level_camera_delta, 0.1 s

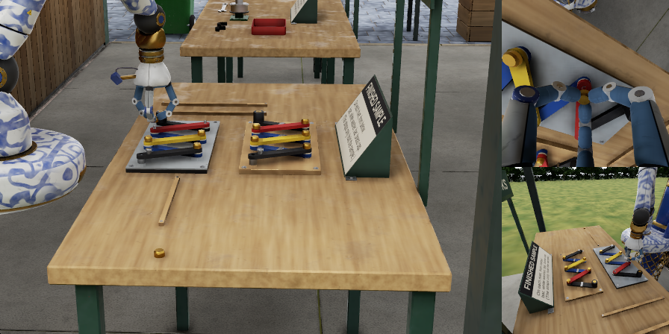R -238 580 1971, 0 100 0, 8 0 100, 13, tips 0 -15 132, 11 7 132, -13 7 132. Base. Camera 1491, 0 34 94, 100 0 0

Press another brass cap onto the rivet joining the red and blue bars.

R501501500500500500487t500520484i475486473m526484472 B500500500
